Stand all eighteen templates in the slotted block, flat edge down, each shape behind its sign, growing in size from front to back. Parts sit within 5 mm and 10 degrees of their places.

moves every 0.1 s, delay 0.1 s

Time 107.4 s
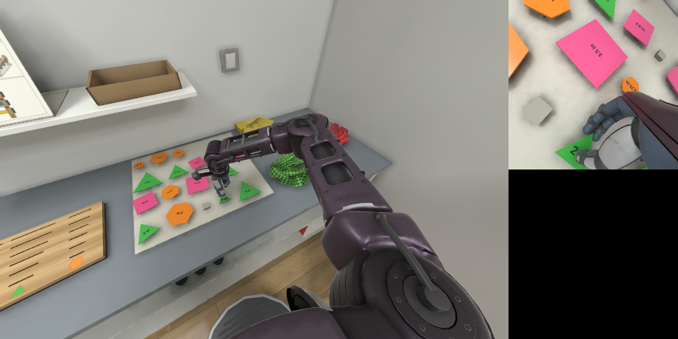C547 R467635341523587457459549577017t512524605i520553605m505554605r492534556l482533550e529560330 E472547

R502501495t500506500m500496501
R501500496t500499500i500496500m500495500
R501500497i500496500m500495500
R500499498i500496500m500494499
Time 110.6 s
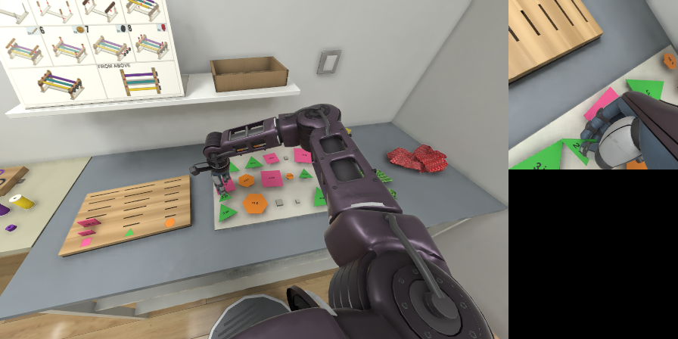C547 R469626338523587457459549577000t513533603i519544604m505544604r492535548l482535543e533555330 E472547

B524528549
B521524542
B512515524
hold
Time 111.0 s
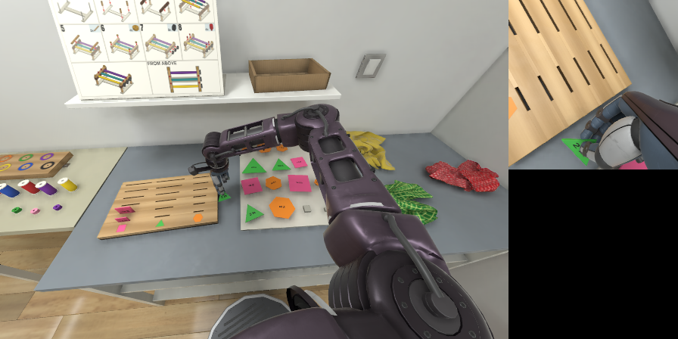C548 R469626338524587456460550577000t513533603i519544604m505544604r492535548l482535543e534555329 E472547

hold
hold
hold
hold
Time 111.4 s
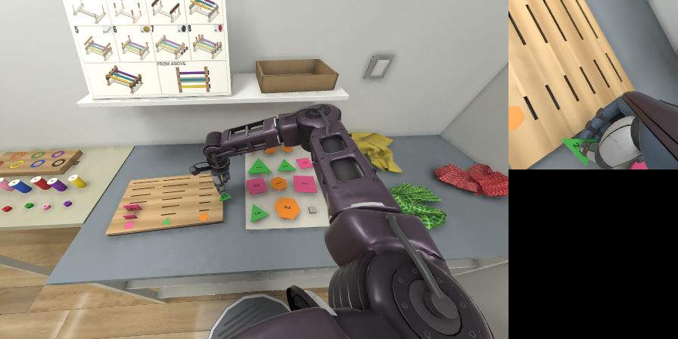C547 R469625338523587457459549577000t513533603i519544604m505544604r492535548l482535543e532555330 E472547

hold
hold
hold
hold
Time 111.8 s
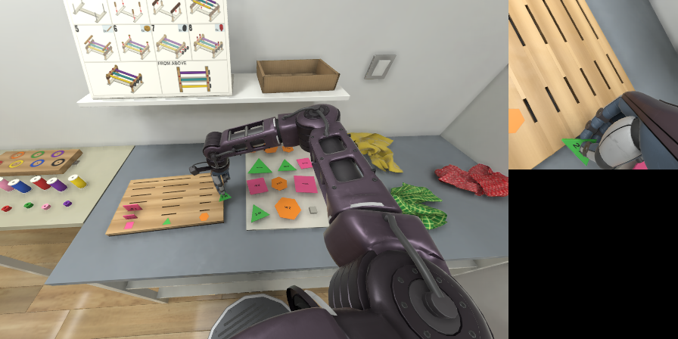C547 R469626338523587457459549577000t513533603i519544604m505544604r492535548l482535543e533555330 E472547

R498499499
R492497497501501500500t500509497i499496499m500497499r499501499
R483495494502502499500t500507498i500497499m500498499
R470492491504503499500t500505499i500498500m500499500
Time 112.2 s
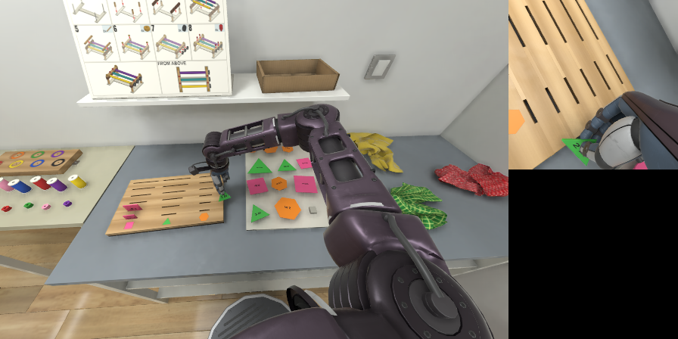C547 R468625338523587457460549577000t513533603i519545605m505544604r492536547l482535543e532555330 E472547

R459490489505504499500t500504499i500498499
R450490486506505498500t500503499r500500501l500500501e447483492
R445492485506506498500i499498499e438479486
R442497485507506498500t500503499i500499500r500499502e435487480
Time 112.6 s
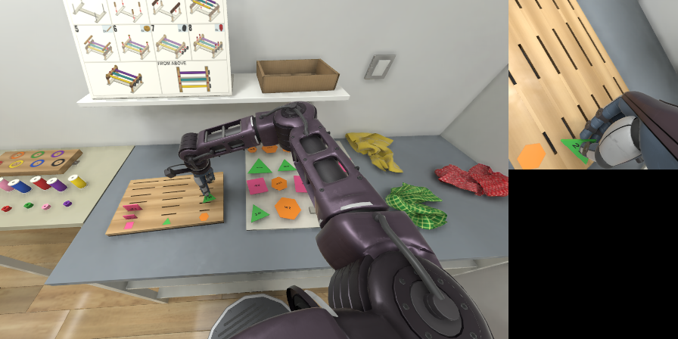C547 R453622334522589461465545582000t513533604i520545605m506545605r491536547l482535543e517552328 E472547

R442503485507506498500l501499501
R447509486506505498500l501499501
R455511487505504498500i499498499r500500501l501499501
R467512490504503499500l500500501
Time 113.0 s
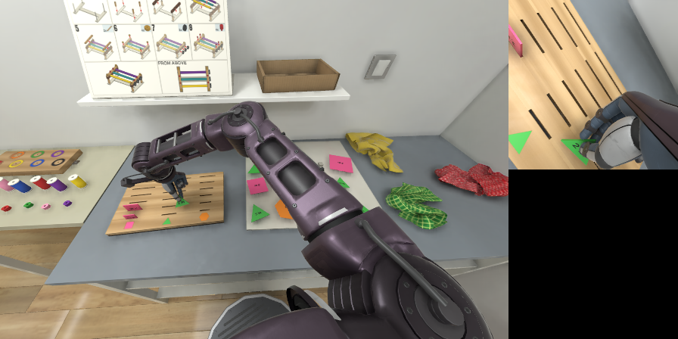C547 R431623329523591466473539588000t513532604i520545605m506545605r491535549l482534544e492551319 E472547

R479510493503502499500r500500501
R490506497
Rl501500501e502518500
hold
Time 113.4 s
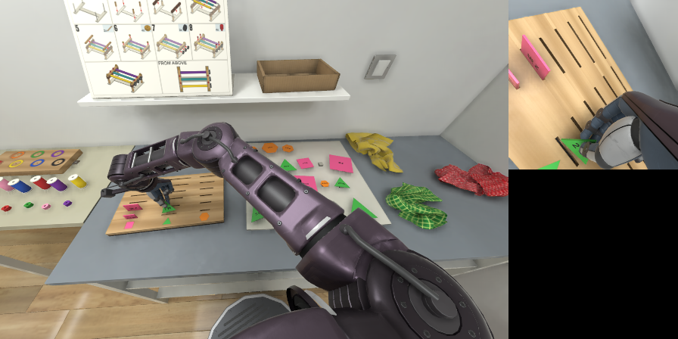C547 R421627326523592469477536590000t513532604i519545605m506545605r491535550l482534545e482556312 E472547

hold
R500499499
hold
R500500498500502500500
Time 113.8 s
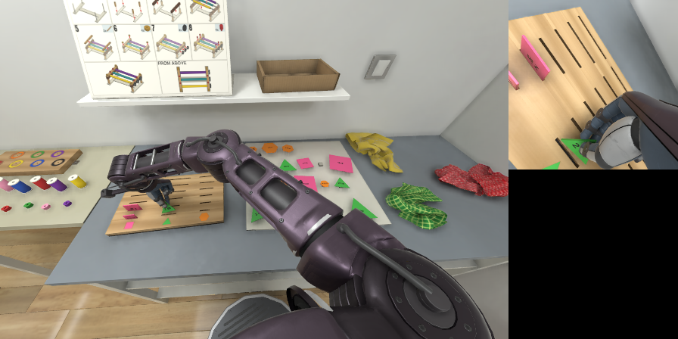C547 R421627326523592469476536590000t513532604i519545605m506545605r491535550l482534546e483560312 E472547

R501501498499505500500
R501502497499505500500
R501503498499503500500
R500503498
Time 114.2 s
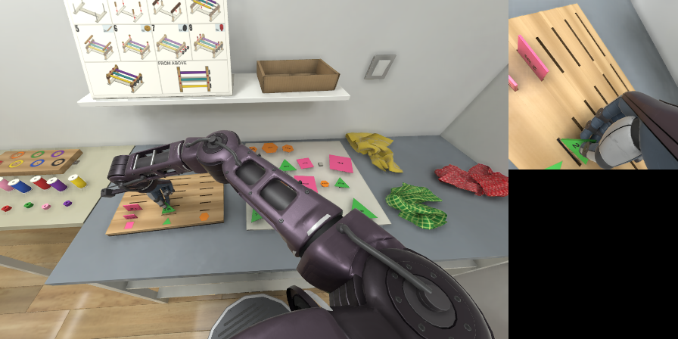C547 R421627326522592467481537591000t513532604i519545605m506545605r491535550l482534546e483560312 E472547

R500503499
R500502497504500500500e500504500
R499500494511500501500e502502501
R499499492517500502500e502500501
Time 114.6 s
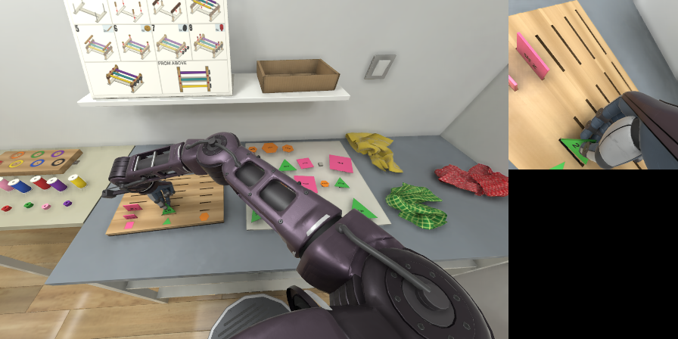C547 R421629326521592468482536592000t513532604i519545605m506545605r491535550l482534546e482562312 E472547

R499498491519500503500e497495499
R500499491519500503500e496490497
R501500491518500503500e491488494
R503501491518501505500e490487493
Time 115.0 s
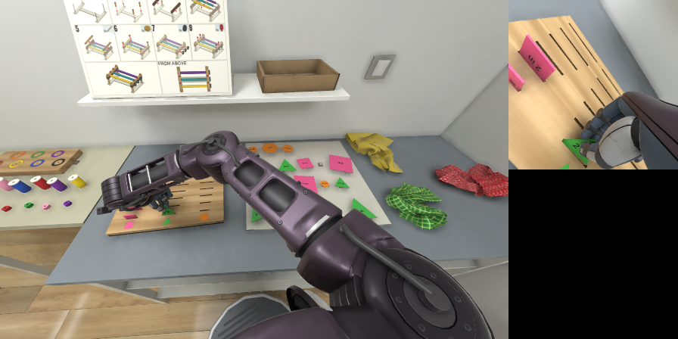C547 R421629323518598491481512597000t513532604i519545605m506545605r491535550l482534546e482560312 E472547

R504503491518501508500e491488493
R505505493514501508500e494493495
R503504496507500507500
R502504499502500504500
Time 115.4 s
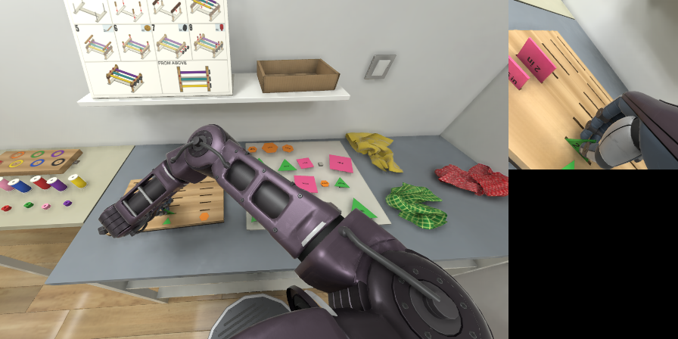C547 R422630321509599514482488598000t513532604i519545605m506545605r491535550l482534546e479555310 E472547

hold
hold
hold
Rt501503499i500499500
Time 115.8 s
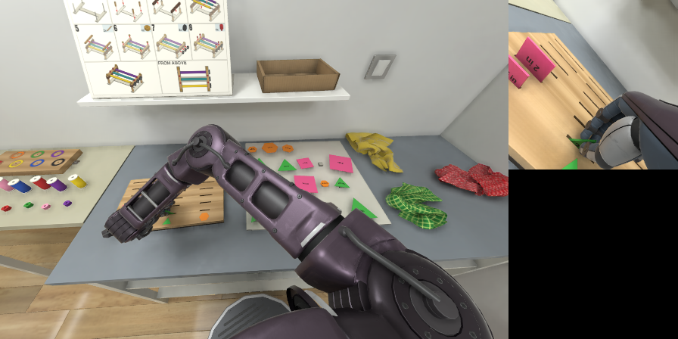C547 R422631321505599516482485597000t513532604i519545605m506545605r491535550l482534546e479556310 E472547

Rt500501500m500499500
Rt500499500i500501500m500501500
R500499499t500497500i500503500m500503500
Rt500496500i500505500m500505500
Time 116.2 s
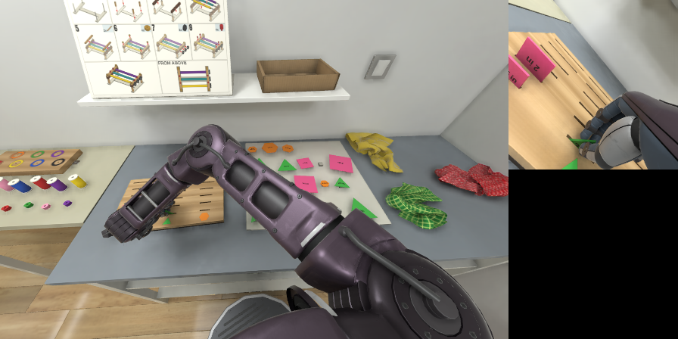C547 R422631321505599516482485597002t513531604i520546605m506545605r491535550l482534546e479556310 E472547

Ri500504500m500504500
Rt500498500i500503500m500505500r500500502l500500501
Ri500502500
Rt500499500l500500502
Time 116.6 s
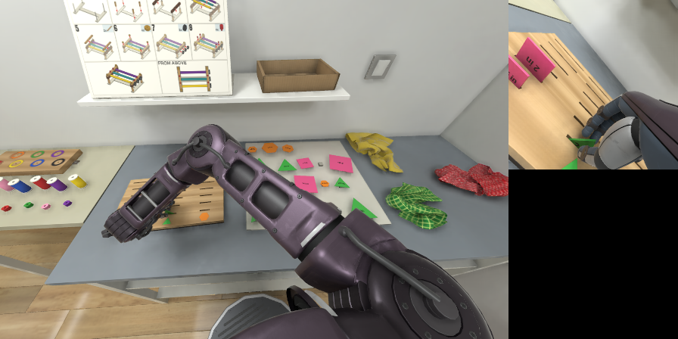C547 R422631321505599516482485597010t513528604i520550605m506551605r491535551l482534546e479556310 E472547

Ri500501500r500500502
R500499499
R500497499l500500501
R501495499t500494500i500506500m500506500r500500501l500500501
R503491500
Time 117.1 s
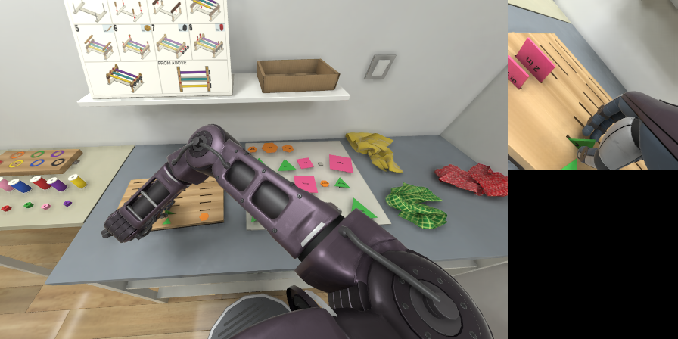C547 R422631321505599516482485597012t513527604i520551605m506552605r491535553l482534548e479555310 E472547

R506487501
R515484503498501500500r500499501e512480509
R526485505497502500500
R539488509496503500500e526475517
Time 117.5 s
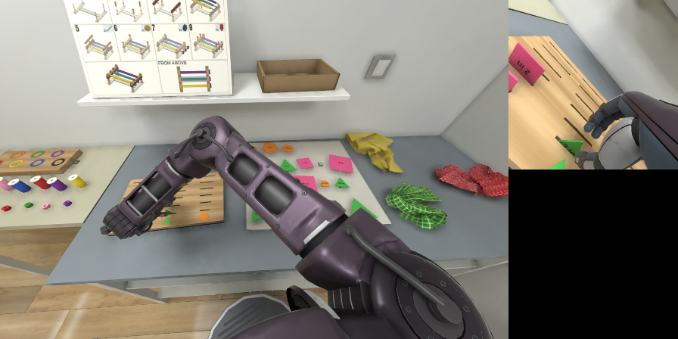C547 R425626322505599515483486597023t513521604i520557605m506558605r491535554l482534549e482551312 E472547

R549493512495503500500r500499501e532474518
R554497514495504500500e538477519
R556499513494504500500
R557500513494504500500
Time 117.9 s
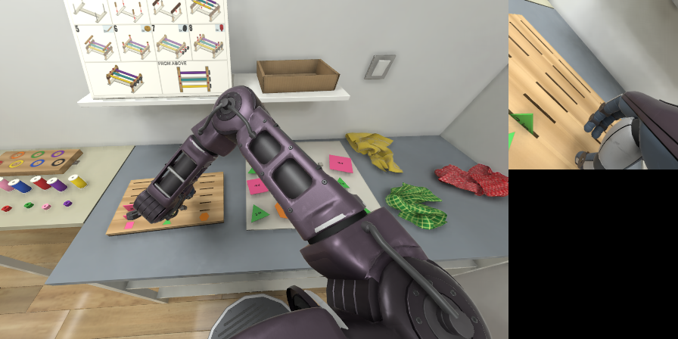C547 R443623326505599509487492599024t513521604i520557605m506558605r491534556l482534549e494541319 E472547

R556499513494503500500
R557500513495504499500
R556499513495504499500
R556500513494504500500
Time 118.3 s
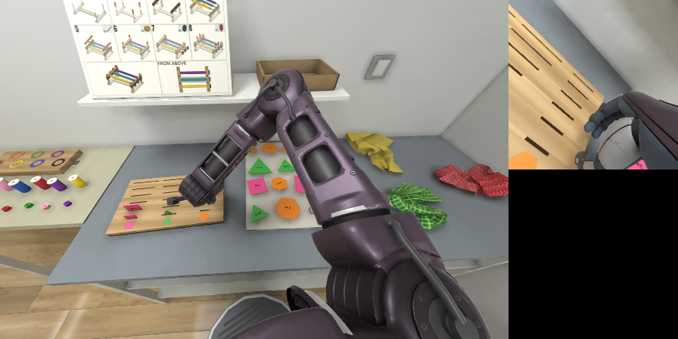C547 R465623332505600501492500600024t513521604i520557605m506558605r491533556l482534549e515538326 E472547

R556499514494503500500
R556499513494503500500e567502497
R555499513495503500500e571511492
R556500513495504500500e577521485
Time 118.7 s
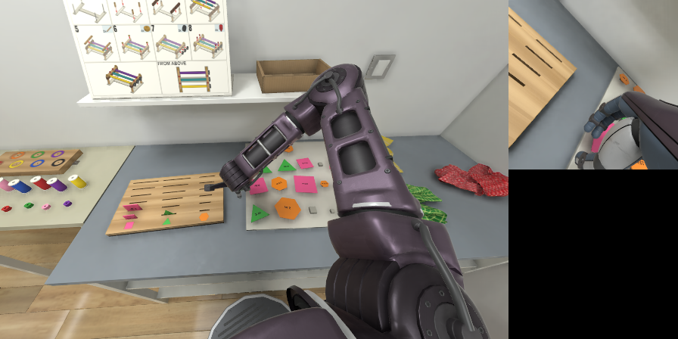C547 R487623337505600492496508600024t513521604i520557605m506558605r491533556l482534549e540537327 E472547

R556500513495504500500e577527477
R557500513494504500500e571530470
R556499514495503501500e562526465
R557500514495503501500e555521462
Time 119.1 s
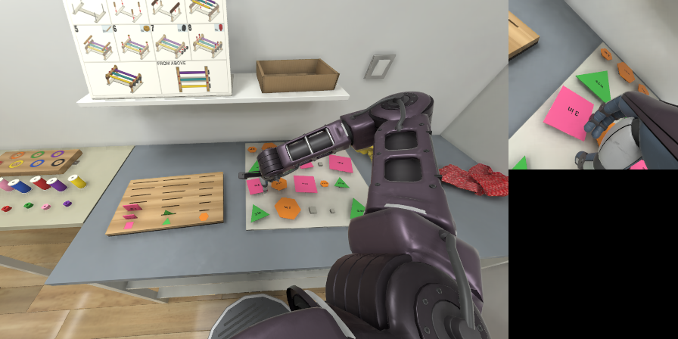C547 R509623343503599484501516599024t513521604i520557605m506558605r491533556l482534549e569546319 E472547

R556500513495503500500e545516463
R557500514494504500500e536513465
R556500514494504500500
R556499514495503501500
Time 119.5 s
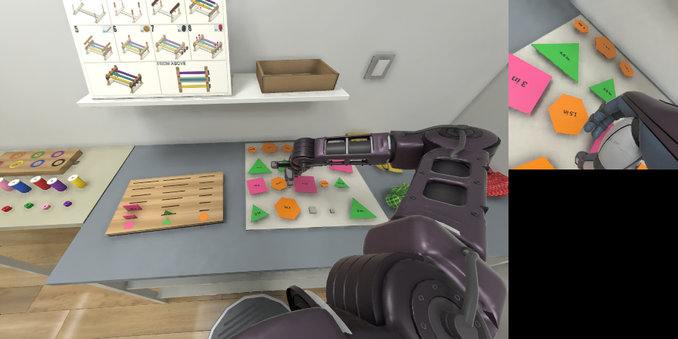C547 R532623348501597477505523597024t513521604i520557605m506558605r491533556l482534549e588553305 E472547

R556500513495503501500
R556500514495503501500
R556501514495503500500
R555504514495503500500
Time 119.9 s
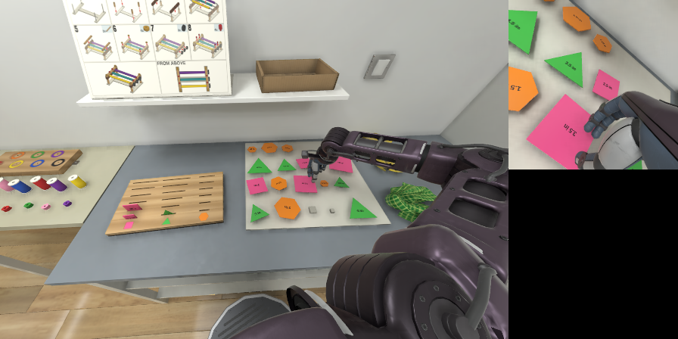C547 R555623354498595469509531595024t513521604i520557605m506558605r491533556l482534549e596557294 E472547

R554508513495503501500
R549511512495503501500
R542513510496502500500
R530512508498502500500
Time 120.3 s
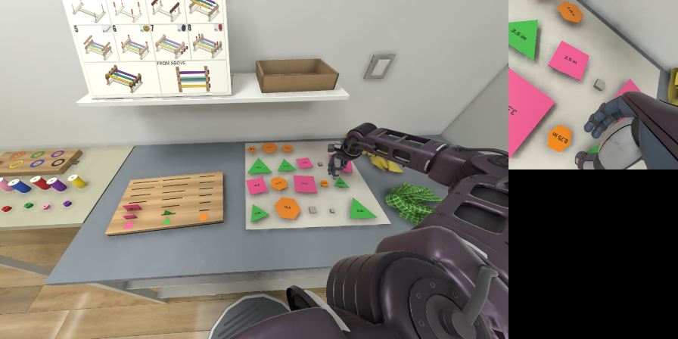C547 R576626359494592462512538592024t513521604i520557605m506558605r491533556l482534549e597557293 E472547

R519510505499501500500
R509505502
R503502500
hold
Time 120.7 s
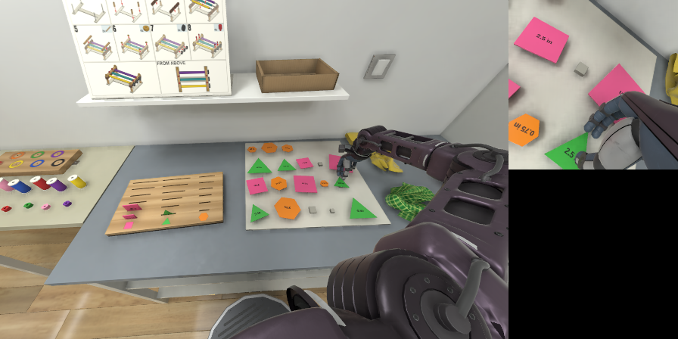C547 R586630361493591460514541590024t513521604i520557605m506558605r491533556l482534549e595557295 E472547

hold
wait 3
R498499499
hold
R498499500
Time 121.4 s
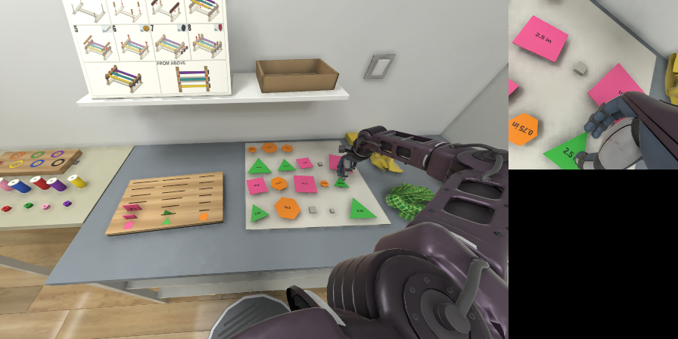C547 R586630361494591460514540590024t513521604i520557605m506558605r491533556l482534549e595557295 E472547

hold
hold
hold
R499505500
R499510500
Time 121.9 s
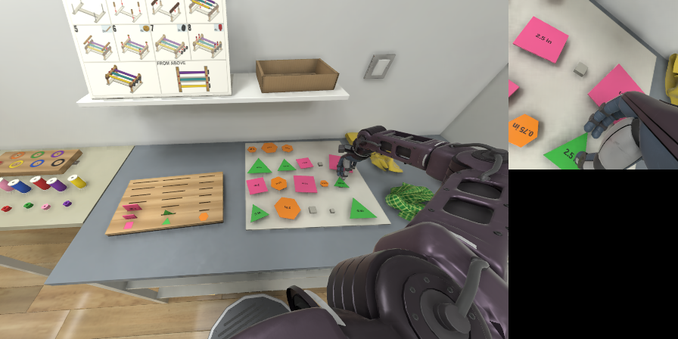C547 R585630362494592460514540590024t513521604i520557605m506558605r491533556l482534549e595557295 E472547

R499511500
R500509499
R499505496
R498502493
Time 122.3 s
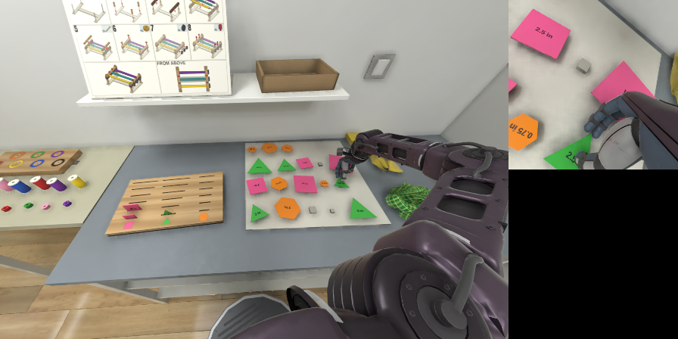C547 R586634362494591460514540590024t513521604i520557605m506558605r491533556l482534549e594557297 E472547

R497500491
R498500491t500504500i500497500m500495500l501499501
R498501492
R499501494499500500500i500496500m500495500
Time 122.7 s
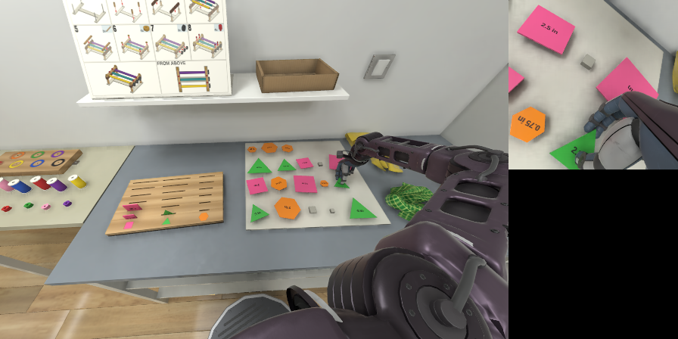C547 R585635359494592460514540591022t513522604i520556605m506557605r491533556l482534549e595558295 E472547

R499501496t500503500i500497500m500495500
R499500497i500497500m500495500
Rt500503500i500496500m500495500
R499499499t500504500m500495500
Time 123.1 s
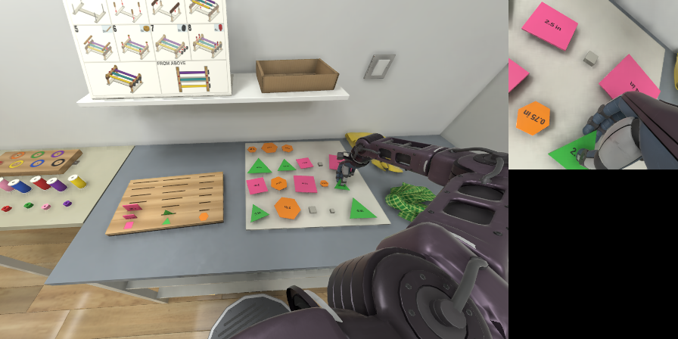C547 R585635358494591460514541590014t512525604i520552605m506551605r491533556l482533550e596558294 E472547

R499497500t500499500i500496500m499494499
R499496500t500498500i500496500m499499499
R499494500i500496500
R499492499i500496500m500501500
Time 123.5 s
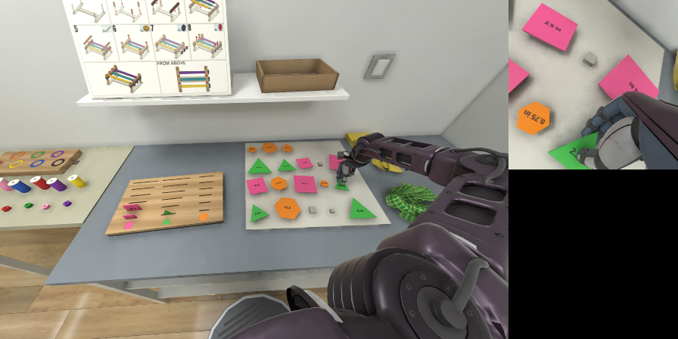C547 R585634358494591459514541590010t512525604i520548605m505547606r491533556l482533550e596558293 E472547

R499489498i500495500
R499487496t500504500i500499500m500499500
R498482496t501510498i499497498m500496498r500501498l500500499
R498478496t500506500i500498500m500495500r500501500l500500501
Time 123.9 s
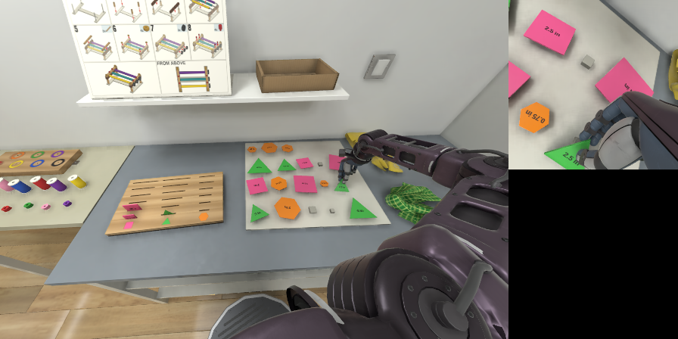C547 R585630357494591460514541590008t512524604i520543605m505548605r491533556l482533550e597558291 E472547

R499483498t500504500
Rt500502501m500497501r500500501l500500501
R499499500500500499500t500503501
Rt500504500
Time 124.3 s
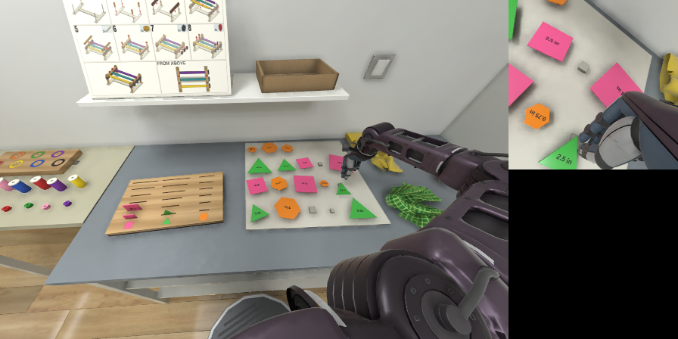C547 R585624356494591460514541590000t513531604i520542605m505543605r491534556l482533550e599558289 E472547

Rt500505500
Rt500506498i499497499m500497499r500500499l500500499
Rt500504499i499500500m500497498
Rt500493501i501511503m499493492
Rt500477502i500528503m499489479
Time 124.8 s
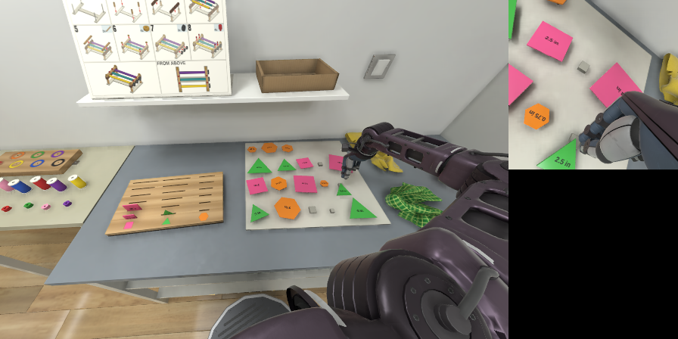C547 R585625356494591460514541590000t513534605i520542605m505541605r492534555l482533550e599558289 E472547

Rt499469501i495541499m500493466
Rt500466499i493536497m501501466
Rt500475497l500500501
Rt500484497i496512496
